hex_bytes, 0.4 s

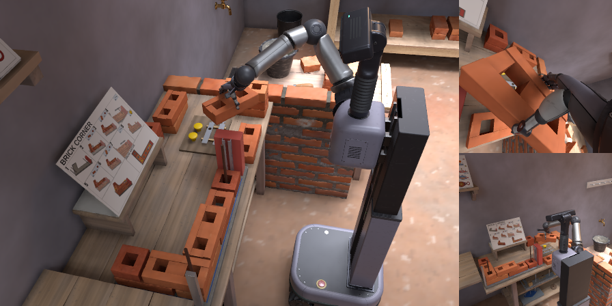R -66 1028 1273, 0 100 0, -58 0 81, 81, tips 13 -11 101, 18 99 97, 3 98 100, -10 99 96. Base. Camera 1344, -5 72 69, 100 7 0

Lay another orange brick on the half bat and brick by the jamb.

B835037267FF7F94E3000800800800800800800800800800800800800800800800
